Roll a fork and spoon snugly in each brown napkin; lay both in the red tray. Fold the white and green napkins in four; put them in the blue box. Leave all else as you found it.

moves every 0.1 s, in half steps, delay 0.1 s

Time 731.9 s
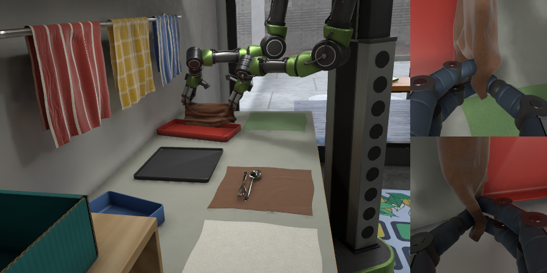C519 R473604667464593504460488409000t500492646i512506647m488505647e576544648 L526604640464588531549490587000t500506647i512492648m488495648e607543554

hold
hold
hold
hold
R505500497 L505500495
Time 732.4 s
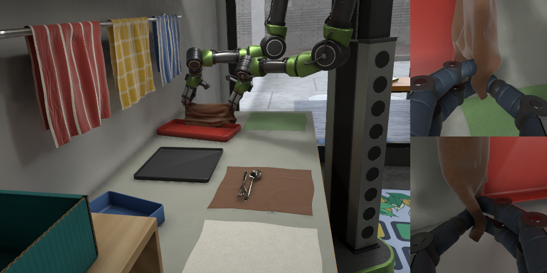C519 R473605667464593504460488409000t500492646i512506647m488505647e576544648 L526605641464588531549489587000t500506647i512492648m488495648e607543554

L507500494
hold
R503498497
hold
hold
L504498499
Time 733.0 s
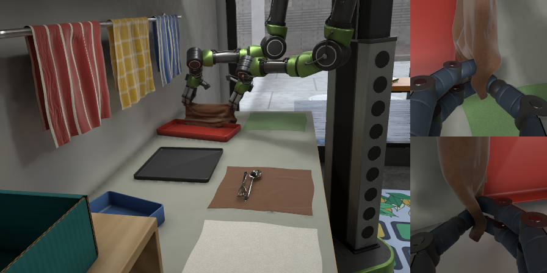C519 R473605666464593504460488409000t500492646i512506647m488505647e576544648 L527605640464588531549489587000t500506647i512492648m488495648e607543554

R502492501500498500500 L504490501502500501500
R505482505498498500500 L505482503
R506476507 L505476505502502501500
R506472507 L505474505502502501500
R506472507498500500500 L506472507504502501500
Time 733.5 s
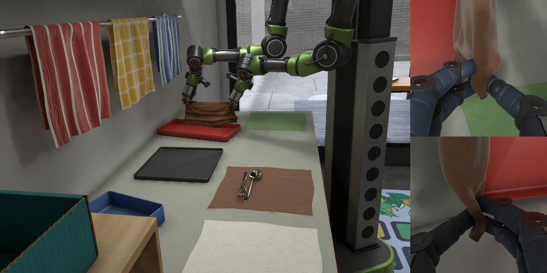C519 R474602667464593503461488409000t500492646i512506647m488505647e577544648 L527602641463587532549489586000t500506647i512492648m488495648e608543553

R504472507497500503500 L506474507504502501500
R504472507 L506472507505502503500
R504474507499498502500 L505474505
R505482505498498500500 L505482503502500501500
L504492501
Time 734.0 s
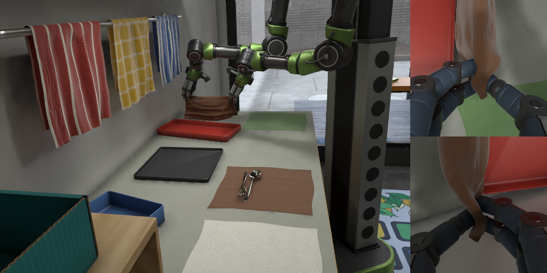C519 R474596669463593501461486409000t500492646i512506647m488505647e578544649 L527596642463586535551487585000t500506647i512492648m488495648e609543553

R504506501 L504506501
R502518501502500500500 L502518501
R502526501 L502526501498500500500
R502528501 L502528501498500499500
R502528501502502500500 L502528501498498499500
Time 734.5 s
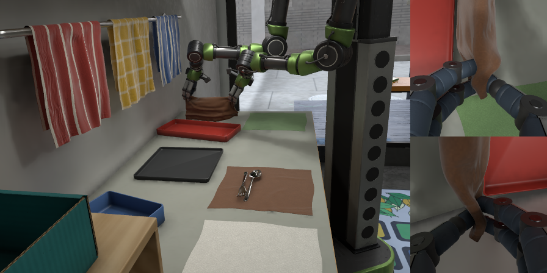C519 R474599669463593501461486409000t500492646i512506647m488505647e578544649 L527599643463586535550487585000t500506647i512492648m488495648e608543553

R502528501 L502526501498498499500
L504520501
R502510500
hold
hold
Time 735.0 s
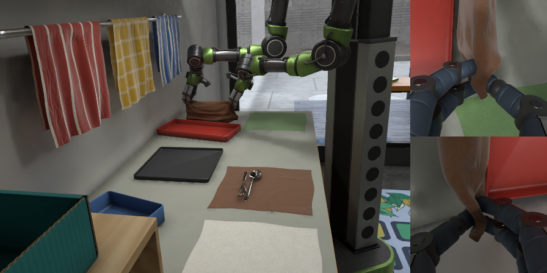C519 R474603669464593502460487409000t500492646i512506647m488505647e577544649 L527603643463587534550488586000t500506647i512492648m488495648e607543554

hold
hold
hold
hold
hold
hold
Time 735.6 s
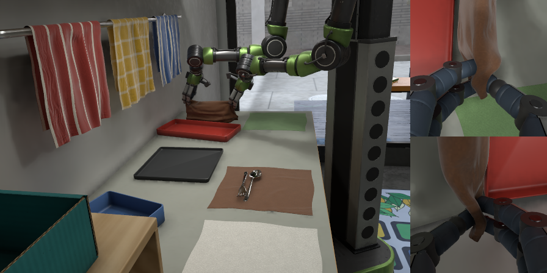C519 R474603669464593502460487409000t500492646i512506647m488505647e577544649 L527603643463587534550488586000t500506647i512492648m488495648e607543554

hold
hold
R500508492 L500508492498500500500
R495516487502500500500 L495516487496500499500
R492522481 L492522481496498499500
R491524480 L491524480496498499500
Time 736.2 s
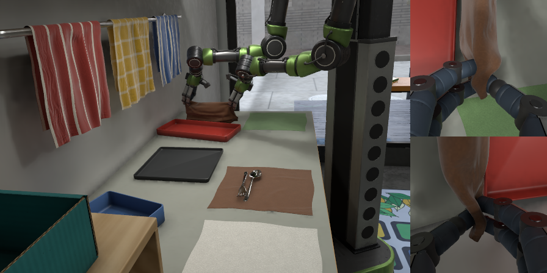C519 R473604668464593503460487409000t500492646i512506647m488505647e576544649 L526604642464587532550489586000t500506647i512492648m488495648e607543554

R491526478502500500500 L491526478496498499500
R493524477 L491524478496498499500
R491520478502500500500 L493520477495498497500
R491516478 L493516477493498497500
R491512478 L491512478493498497500
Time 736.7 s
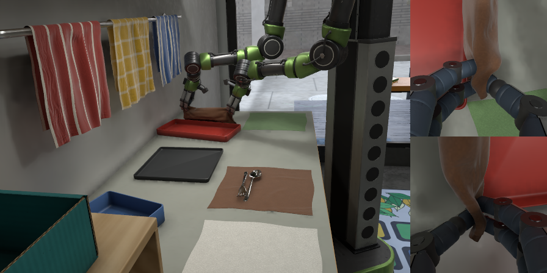C519 R470609664464593504460489409000t500492646i512506647m488505647e573543648 L524609637464589529548491587000t500506647i512492648m488495648e605543555

R492512475 L491512478493498497500
R492512475502500500500 L493512477
R492512475 L493512477496498499500
R493510477 L493512477494498499500
R493512477 L493512477493498497500
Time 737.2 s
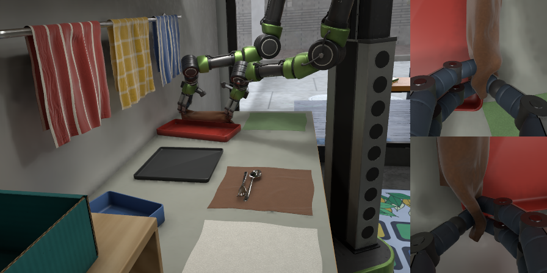C519 R468612659465594505460490409000t500492646i512506647m488505647e569542647 L521612633465590525547493588000t500506647i512492648m488495648e604542555

R493512481500502500500 L493514479493498497500
R494514483 L496514482494498499500
R494514485 L496516484494498499500
R496516484 L497516486
R497516486 L495516487496498499500
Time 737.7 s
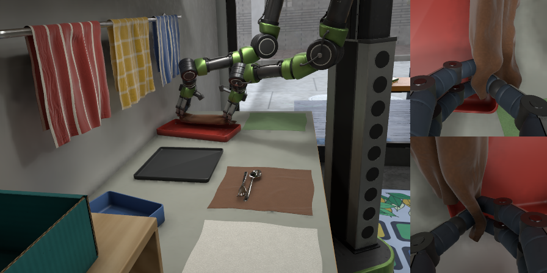C519 R466615655465594505459490409000t500492646i512506647m488505647e566541646 L519615629466592521546497589000t500506647i512492648m488495648e603542555

R497516486 L497516486496498499500
R497514486 L497516486494498499500
R497514486 L497514486
R498510490 L500510490
hold
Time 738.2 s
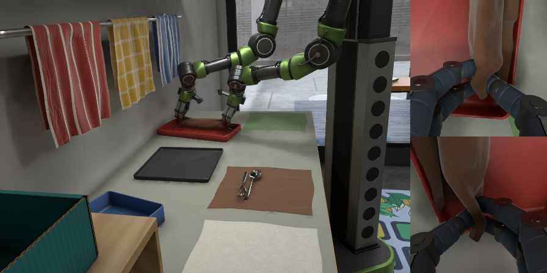C519 R465618653465594505459490409000t500492646i512506647m488505647e564541645 L518618626467593517545500590000t500506647i512492648m488495648e601542556

hold
R504500499
hold
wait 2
R505502503501500498500 L505504503498498499500
R506506507503500495500 L506508507495498497500
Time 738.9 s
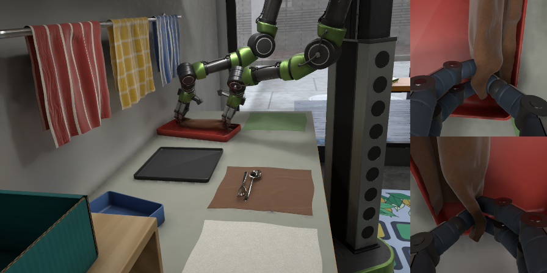C519 R464619652465594505459490409000t500492646i512506647m488505647e563540645 L518619626467593517545500590000t500506647i512492648m488495648e601541556

R506508509503502493500 L509510510
R509510510503502493500 L509512510495500497500
R508510508504502493500 L506510509497500497500
R508510506504502493500 L506510507499500494500
R505508505506502492500 L507510504
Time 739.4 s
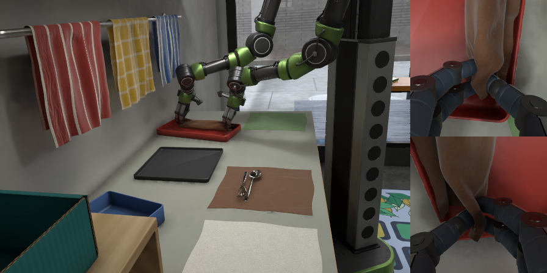C519 R465621654469595507458493410000t500492646i512506647m488505647e561540645 L518621628468594514544501590000t500506647i512492648m488495648e599541558

R507508504506502492500 L505508505501502496500
R507508504506502492500 L505508505503502495500
R507508504505502495500 L505508505503502495500
hold
R505502503
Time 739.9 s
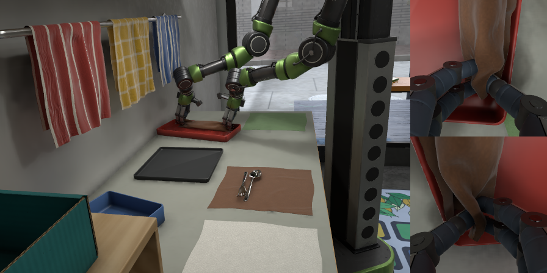C519 R466623655475596511456499410000t500492646i512506647m488505647e557538644 L519623629472595515545499590000t500506647i512493647m488495648e597540559

hold
L504500499
hold
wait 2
L504500499
hold
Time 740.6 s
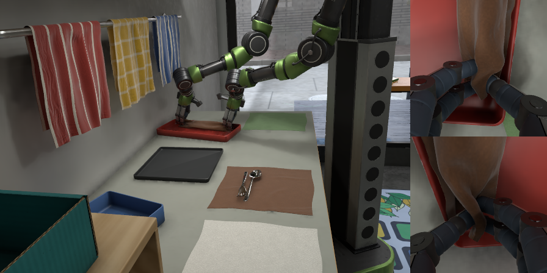C519 R466623656475596512456500410000t500492646i512506647m488505647e556538644 L519623629473595515545498589000t500506647i512493647m488495648e596540559

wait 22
R503500497t500510495i500493496m500491496 L503500497t500488494i500509496m500510495
R501500496t500505498i500497498m500497498 L501500496t500494497i500505498m500505497
R501498494t500496499i500505499m500505499 L501500494t500505499i500496499m500495498
R501498494t500497500i500503500m500504499 L501500494t500502499i500500499m500498499
R501498494t500490500i500510500m500510499 L500500492t500511499i500492499m500490499
R503498493t500495500i500505500m500505500 Lt500504500i500497500m500495500
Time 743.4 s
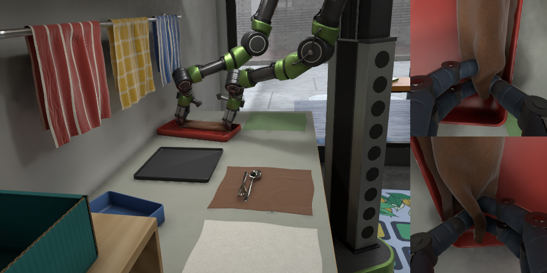C519 R465623655475596512456500410001t500490645i512508646m488508647e556538644 L519623629473595515545498589000t500509646i512491647m488493647e596540559

R503498493t500492500i500508500m500508500 L500500492t500509500i500492500m500490500
R503498493t500497500i500504500m500504500 Lt500503500i500497500m500496500
R501498494t500494500i500506500m500506500 L501500494t500507500i500493500m500493500
R501498494 L503500493
Rt500497500
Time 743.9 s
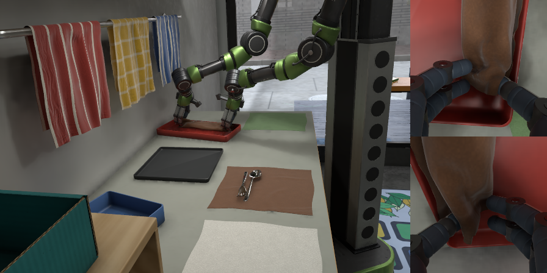C519 R465623654475596512456500410018t500482646i512517646m488517646e555538643 L518623628473595515545498589016t500517646i512484647m488484647e596540559

Ri500502500m500502500 L503498495m500498500
R504490499 L503490497i500499500
R504482499499500502500t500499500m500501500 L504482499i500499500m500499500
R504476499 L504478499
R504474501497500503500i500501500m500501500 L504476499500500502500t500501500i500499500m500499500
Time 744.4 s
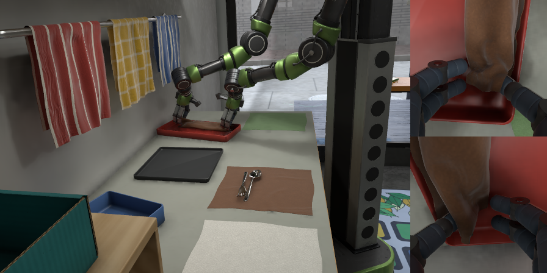C519 R465622653475596512456499410024t500479645i512520646m488520646e555538643 L518622627473595515545498589024t500521646i512480647m488480647e597540558

R504474501497498503500 L504474499
R504472499497498505500t500499500i500502500m500502500 L504472499501500504500t500502500i500498500m500499500
R503464497496498507500 L507464494505500505500m500499500
R505456495492496510500t500498500i500502500m500502500 L510456489508502508500t500502500i500498500m500498500
R506450492488494511500 L511450485511502510500
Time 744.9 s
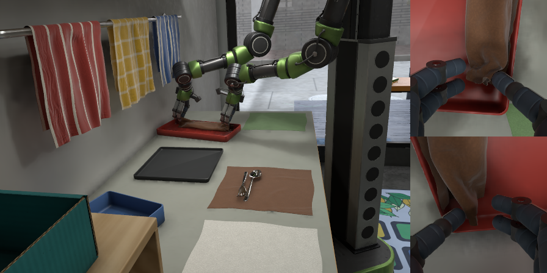C519 R464617653473596509457497410027t500478646i512521646m488521646e559539644 L518617627472595516545498589027t500523646i512479647m488479647e600541556

R506448490489494513500 L511450485511502510500
R506462492492496508500 L508464490
R505480495495498505500 L504482493503500505500
L503494497
hold
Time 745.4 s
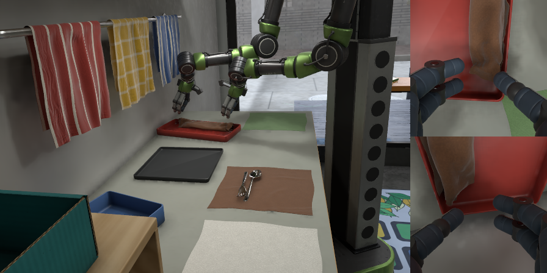C519 R465607652465594502460487409030t500476646i512523647m488523647e566541645 L519607625466591522546495589030t500524646i512477647m488477647e606543552

L504500499500500500500
hold
B500502499
B501508496
B502516491
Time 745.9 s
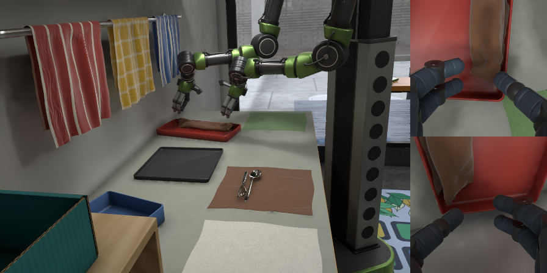C519 R465607652465594501461487409030t500476646i512523647m488523647e566541645 L519607624466591522546495589030t500524646i512477647m488477647e606543551

B502524486
B503531482
B504539477
B505546473
B506551470
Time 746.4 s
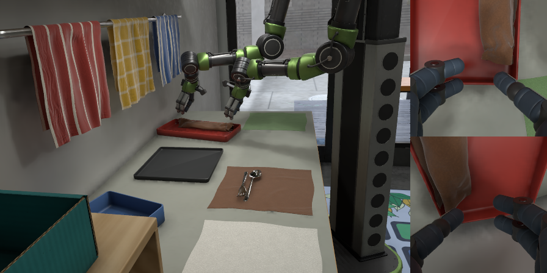C519 R471607646465594504455487412030t500476646i512523647m488523647e572541634 L523607616467591524551495586030t500524646i512477647m488477647e606543538

B507556467
B507561464
B508565462
B509567461
B510568459
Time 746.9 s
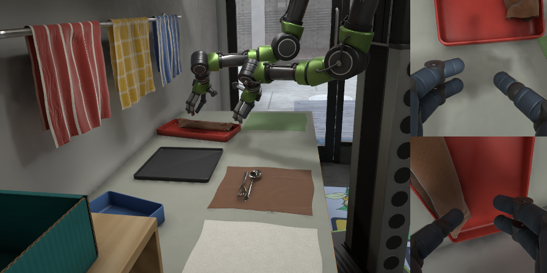C519 R483606633465593508444487418030t500476646i512523647m488523647e579541609 L532607596470591529562495578030t500524646i512477647m488477647e601543511

B509569459
L505500503 B508569459
B508568460
B508565462
B507562464
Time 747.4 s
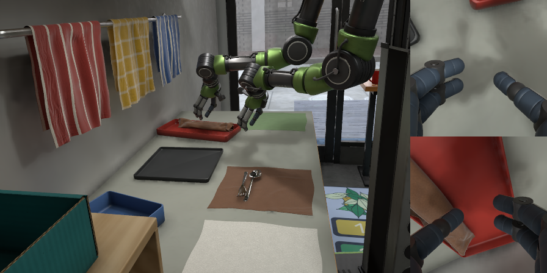C519 R492607620468594513433487427030t500476646i512523647m488523647e585541579 L535607576475591532572495569030t500524646i512477647m488477647e591543478

B507557466
B507552469
B506547473
B505541476
B504534480
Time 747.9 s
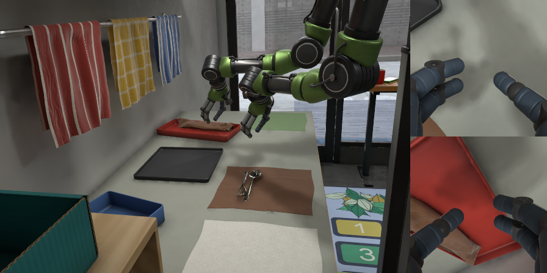C519 R501608604470594517424487437030t500476646i512523647m488523647e584540554 L537608555480591535581495558030t500524646i512477647m488477647e579542453

B503526485
B501518489
B500510494
hold
hold
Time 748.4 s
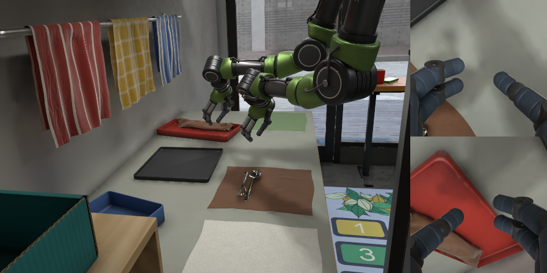C519 R503607597471594519420487441030t500476646i512523647m488523647e584540543 L537607547482591537584495554030t500524646i512477647m488477647e573542443

hold
hold
hold
hold
R501494498 L501494498
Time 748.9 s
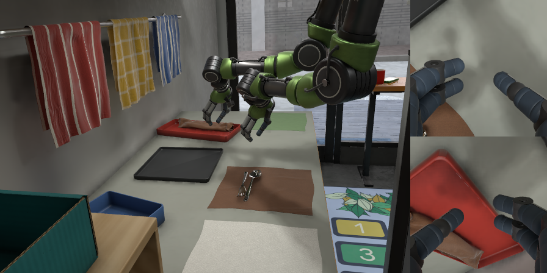C519 R503608598471594519420487441030t500476646i512523647m488523647e584540543 L537608547482591536584496554030t500524646i512477647m488477647e573542443

R501482498e498484500 L501484498e499484502
R502466500e498466500 L502466500e499466502
R501448498e498450500 L501448498e498452500
R501436498e498446500 L501436498e500446500
R501434498e498446500 L501436498e500446500
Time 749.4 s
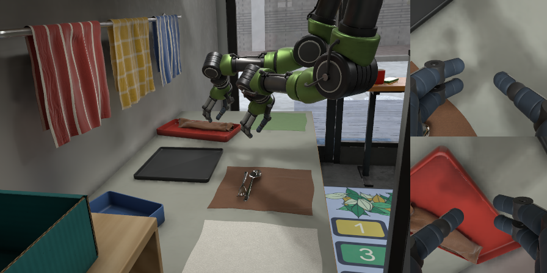C519 R503603598471594519420487441030t500476646i512523647m488523647e584536543 L537603547482591536584495554030t500524646i512477647m488477647e574538443

R501438498e498446500 L501440498e498446500
R501448498e496446501 L501448498e499446502
R501462498e496450501 L501462498e497450503
hold
hold
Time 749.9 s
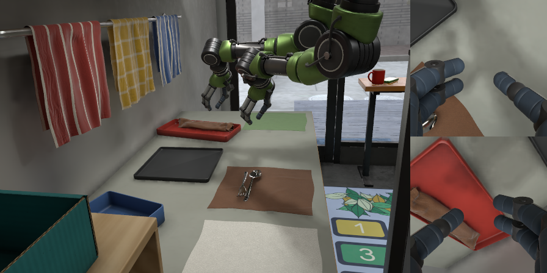C519 R503592598471594519420487441030t500476646i512523647m488523647e584525543 L537591547482591536584495554030t500524646i512477647m488477647e574527443

hold
hold
R508504471496508501500t500499500i500501500m500501500 L488506468496508501500t500501500i500499500m500499500
R514512445492518500500t500498500i500502500m500502500 L475514436490516502500t500502500i500498500m500498500
R519520424490524500500 L465520412486522503500
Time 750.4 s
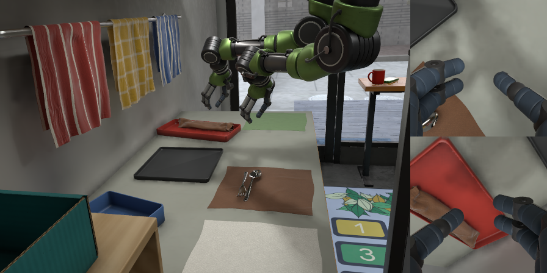C519 R503591597471594519420486442030t500476646i512523647m488523647e584523543 L536591546482591536585496553030t500524646i512477647m488477647e573525442

R521522417489526498500t500498500i500502500m500502500 L460520402485524506500i500498500m500498500
R521522415489528498500 L460522401483526506500
R519522415488528501500t500498500i500502500m500502500 L460522402483526506500t500502500i500498500m500498500
R521522417488528501500t500499500 L460522402482526504500
R521522417487526499500t500498500i500502500m500502500 L460524402482524504500i500498500m500498500
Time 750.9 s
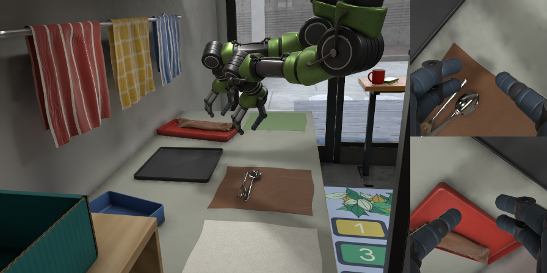C519 R507596581474595517410483459035t500473646i512526647m488525647e587525539 L528595527484594530593504538034t500526646i512475647m488475647e573526437

R521522417487526499500t500499500 L460524402482524504500
R521522415487526499500t500498500i500502500m500502500 L462524402482524504500t500502500i500498500m500498500
R521522415488528501500i500501500 L460524402482524504500
R521522415488528501500t500498500i500502500m500502500 L460524402482524504500i500498500m500498500
R521522417487528499500i500501500 L460522402483526506500
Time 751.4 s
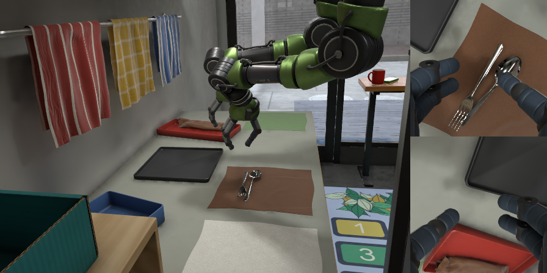C519 R511601563477596514404480479040t500471646i512528647m488528647e590525536 L520601507486597521598510520039t500529646i512472647m488472647e573527435

R520524419487526499500 L461524406482526504500
R518528428486524495500 L466528418484524502500
R516534439488520493500 L471532431487520497500
R512536448489520488500 L475536438488518495500
R511538450491518488500 L476538444488518493500
